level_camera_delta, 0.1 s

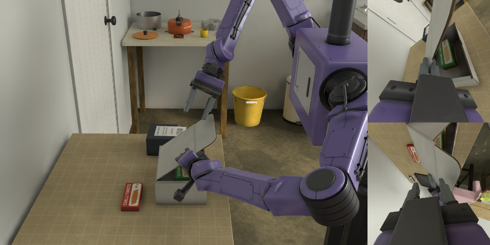R 36 567 1176, -37 78 -50, 91 42 -2, 51. L -5 672 1064, -32 33 89, 61 79 -7, 7. Base. Camera 816, 0 46 89, 100 0 0

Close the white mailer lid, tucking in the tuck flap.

R511516468504502502500 L500501499500500499493 B500500500
